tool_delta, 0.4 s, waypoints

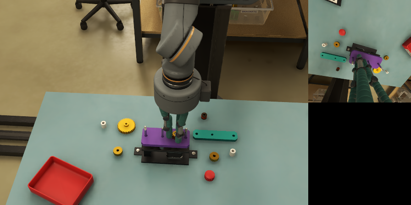R 36 767 554, 0 100 0, -56 0 -83, 14. Base. Camera 857, -2 76 65, 100 2 0

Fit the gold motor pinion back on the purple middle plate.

R500500501500500500515
